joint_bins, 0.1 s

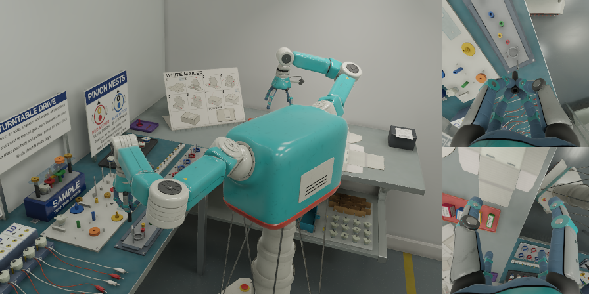R joints 72 97 -43 123 115 -101 -41, 340 -375 243, 1 1 -100, 0 100 1, 126, tips 0 -73 123, 72 0 123, 0 72 123, -72 0 123. L joints 118 136 -112 134 -82 92 -116, 227 500 146, 0 -1 -100, -70 -71 0, 7, tips 0 10 123, 10 0 122, 0 -10 122, -10 0 122. Torso joints 363. Base. Camera -705 1066 925, 62 -64 -46, -70 -71 5

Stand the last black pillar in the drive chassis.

128 128 128 128 128 128 128 255 128 128 128 128 128 128 128 128 128 128 128 128 128 129 128 128 128 128 128 0 128 128 128 128 128 128 128 128 128 128 128 128 128 128 128 128
